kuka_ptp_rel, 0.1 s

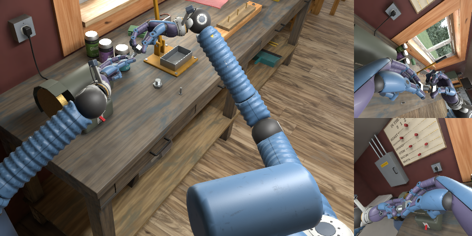R joints 78 27 -29 81 -69 74 -141, 803 -89 341, -50 82 -29, 84 54 7, 23, tips 14 26 145, 24 63 142, 6 65 142, -9 36 57. L joints 86 39 -59 116 39 -50 158, 774 -33 319, 32 -94 9, -89 -26 38, 20, tips 15 -26 145, 24 -63 142, 6 -60 142, -10 -36 57. Torso joints 244. Camera -115 274 964, 63 -36 -69, -44 -90 6

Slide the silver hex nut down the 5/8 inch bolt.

R: PTP_REL {A1 0.82, A2 -0.78, A3 -0.34, A4 -1.72, A5 0.95, A6 2.03, A7 -1.05}
R: GRIP(7.5)
L: GRIP(5.3)
